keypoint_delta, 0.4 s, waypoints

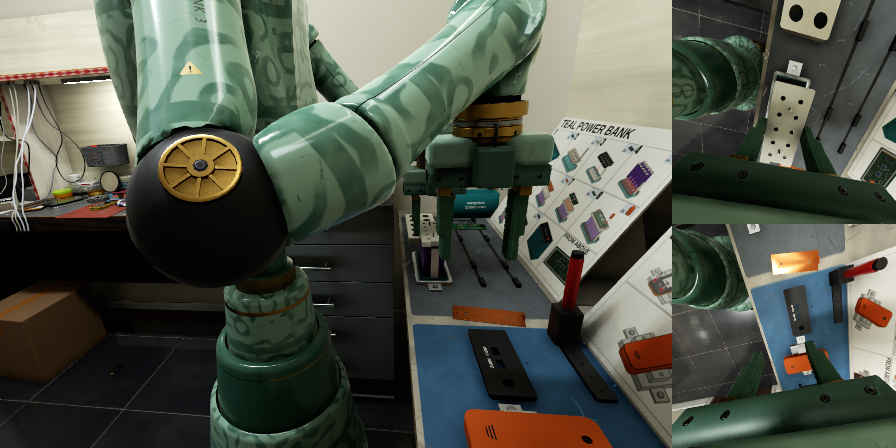R 146 163 357, 0 100 0, 99 0 -14, 57. L 174 249 648, 0 100 0, 99 0 -13, 47. Base. Camera 338, -2 33 94, 100 6 0

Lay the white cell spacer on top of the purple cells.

R500500500500500500500500500 L501509501490500500510500498 B500500500
